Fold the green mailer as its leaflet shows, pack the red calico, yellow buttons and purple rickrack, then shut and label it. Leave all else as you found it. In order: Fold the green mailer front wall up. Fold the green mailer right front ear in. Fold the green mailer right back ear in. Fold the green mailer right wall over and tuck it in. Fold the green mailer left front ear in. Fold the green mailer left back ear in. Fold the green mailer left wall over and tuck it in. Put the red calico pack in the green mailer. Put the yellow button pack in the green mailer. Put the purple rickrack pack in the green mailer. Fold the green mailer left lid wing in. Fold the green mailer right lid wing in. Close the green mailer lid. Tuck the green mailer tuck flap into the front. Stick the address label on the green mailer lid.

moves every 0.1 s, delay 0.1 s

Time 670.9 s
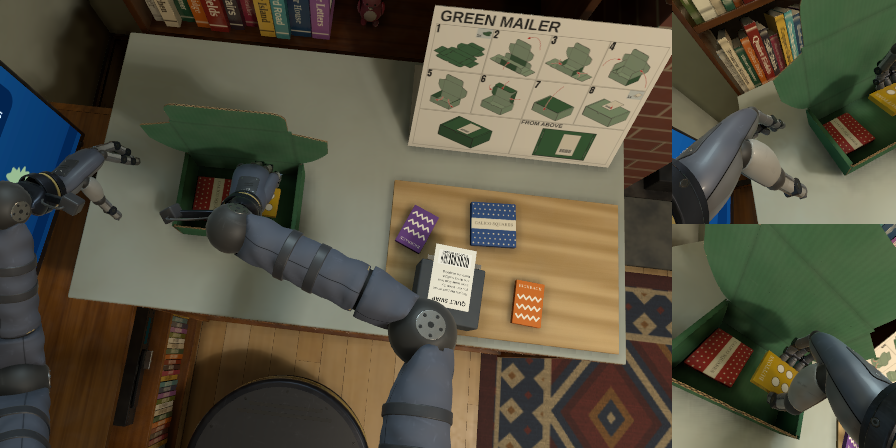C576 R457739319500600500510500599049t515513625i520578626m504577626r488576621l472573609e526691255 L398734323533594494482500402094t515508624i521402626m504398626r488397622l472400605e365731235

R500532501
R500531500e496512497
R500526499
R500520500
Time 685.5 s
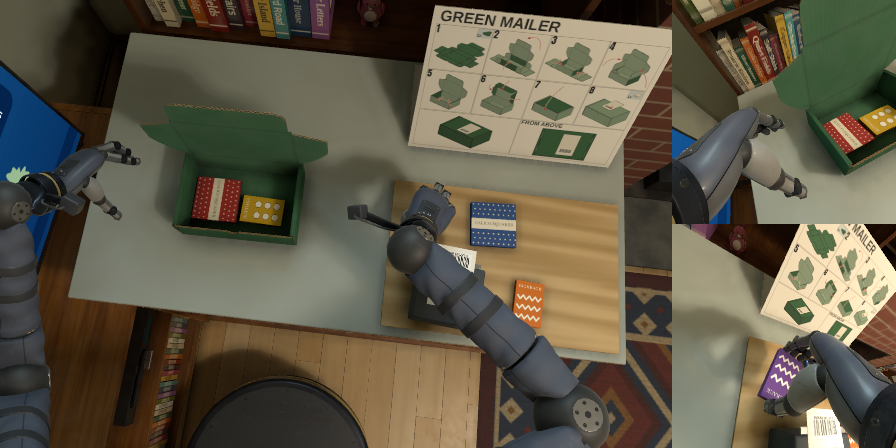C576 R532743311500600501548500588079t515503625i521597626m504597625r488597622l473595607e575690228 L399734323533594494482500402094t515508624i521402626m504398626r488397622l472400605e365731235

R450483502499484500500e483492520
R445494502499483500500
R444499503500483500500
R444501503500485500500
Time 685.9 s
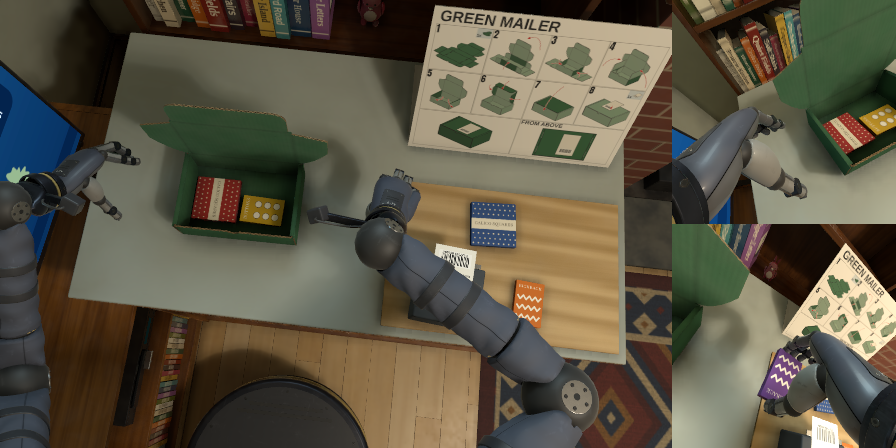C576 R516734312500600500531500595079t515503625i521597626m504597625r488597622l473595607e568687235 L398734323533594494482500402094t515508624i521402626m504398626r488397622l472400605e365731235

R444501504500489500500e469501523
R444501506500493500500
R444500508
R444501508
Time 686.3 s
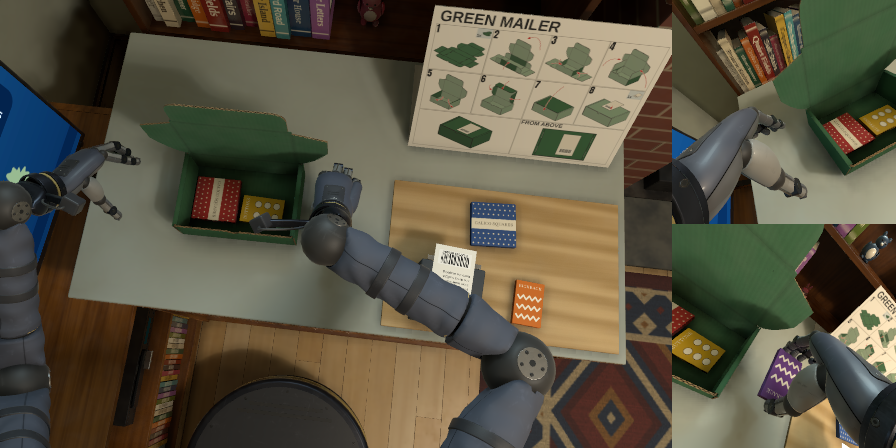C576 R489734314500600500511500599079t515503625i521597626m504597625r488597622l473595607e555688245 L399734323533594494482500402094t515508624i521402626m504398626r488397622l472400605e365731235

R445503509e453501519
R447505510e452500516
R455509512e457501511
R466512512e465505506
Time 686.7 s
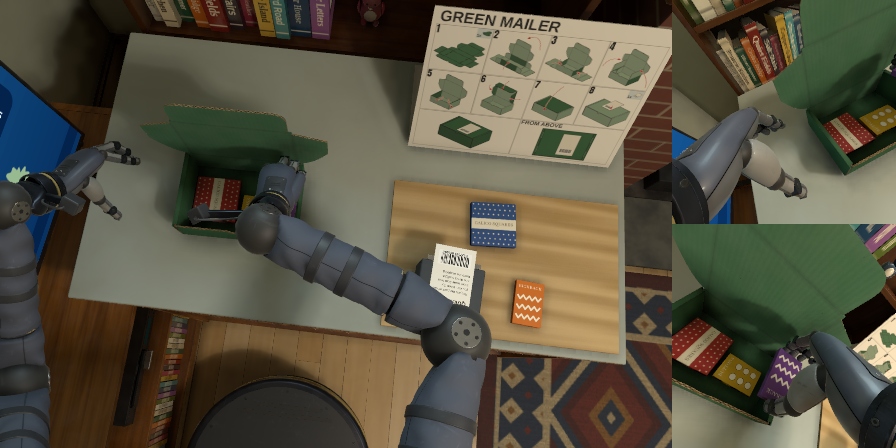C576 R468735317500600499511501599079t515503625i521597626m504597625r488597622l473595607e534689254 L398734323533594494482500402094t515508624i521402626m504398626r488397622l472400605e365731235

R482509508
hold
hold
hold
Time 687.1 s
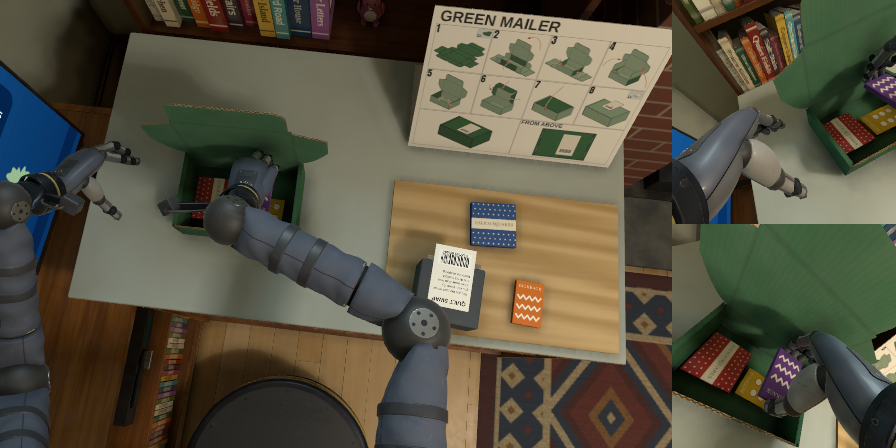C576 R456739321501600499511501599079t515503625i521597626m504597625r488597622l473595607e524690256 L398734323533594494482500402094t515508624i521402626m504398626r488397622l472400605e365731235

hold
hold
R500510500
R501521500
